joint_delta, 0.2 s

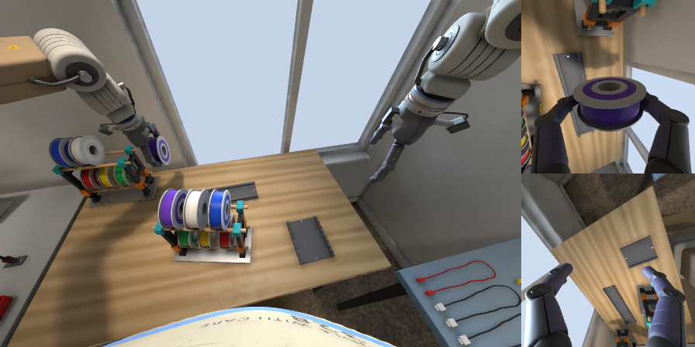R joints 136 32 -120 105 -73 26 -4, 422 -267 1106, 17 0 -98, -94 29 -17, 107, tips 0 -62 146, 0 62 147. L joints 112 38 -113 82 -71 2 -34, 533 358 1016, 33 7 -94, 92 21 34, 82, tips 0 52 146, 0 -46 146. Torso joints 529. Base. Camera 99 3 1397, 67 2 -74, 3 -100 0

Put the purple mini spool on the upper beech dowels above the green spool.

R500500500500500500500501t500499500i500501500 L539542484439481541391485t500480499i500528496 B500500500
